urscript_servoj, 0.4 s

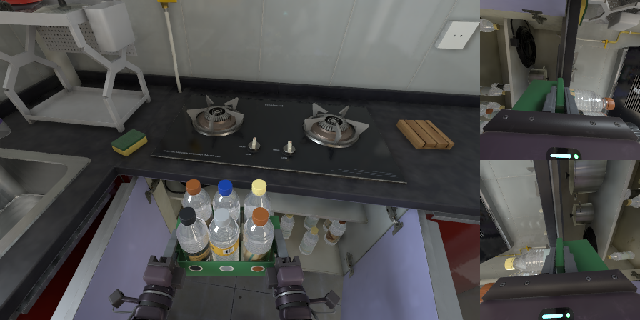R joints -44 10 -31 125 25 12 -99, 396 -96 738, 100 8 -2, -2 0 -100, 14. L joints -48 17 -19 129 20 11 -89, 396 161 737, 100 -10 -2, 2 0 100, 14. Torso joints 541. Base. Head 0 44. Camera 137 1 1257, 72 0 -69, 0 -100 0
servoj([-0.7674, 0.1830, -0.5343, 2.1902, 0.4356, 0.2075, -1.7363]) # right
rq_move(223) # right
servoj([-0.8427, 0.3047, -0.3324, 2.2477, 0.3561, 0.1949, -1.5495]) # left
rq_move(223) # left
set_torso([0.541])
set_base([0.000, 0.000, 0.0000])
set_head([-0.0003, 0.7597])

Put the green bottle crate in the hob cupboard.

servoj([-0.7707, 0.1871, -0.5415, 2.2113, 0.4376, 0.2145, -1.7467]) # right
rq_move(255) # right
servoj([-0.8499, 0.3101, -0.3312, 2.2702, 0.3578, 0.2011, -1.5559]) # left
rq_move(255) # left
set_torso([0.499])
set_base([0.000, 0.000, -0.0002])
set_head([0.0012, 0.7596])
